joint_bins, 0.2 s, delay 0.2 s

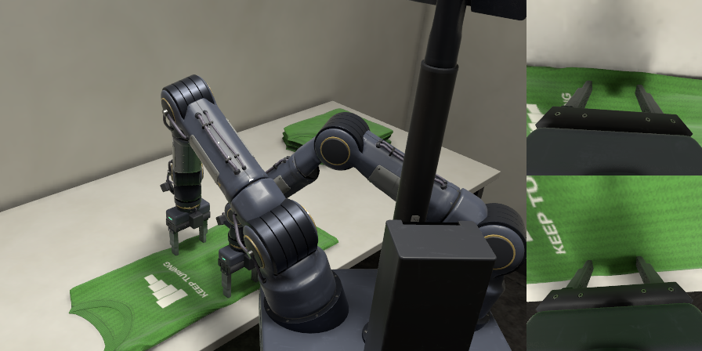R joints -66 85 -11 69 3 43 21, 301 268 17, 0 0 -100, 64 -77 0, 80. L joints 27 50 -4 89 -27 34 -147, 464 409 16, 0 0 -100, 65 -76 0, 80. Torso joints 585. Base. Camera -812 289 961, 87 -5 -49, -3 -100 4

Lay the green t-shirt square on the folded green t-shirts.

127 129 128 127 128 128 129 162 129 127 128 129 128 127 127 163 128 128 128 128
